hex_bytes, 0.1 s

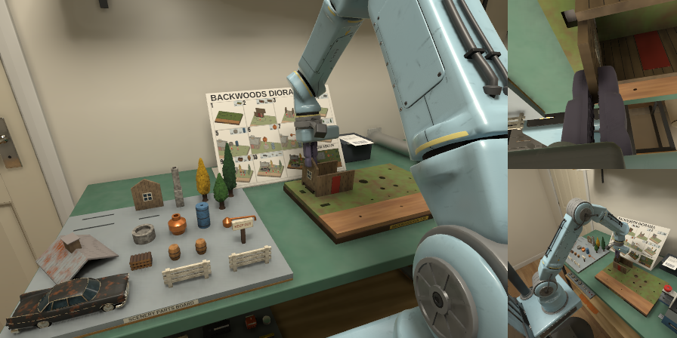R 136 260 652, 6 98 -20, 95 1 32, 5. Base. Camera 370, -1 39 92, 100 3 0

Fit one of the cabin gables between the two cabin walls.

806808812800800800F81800800800
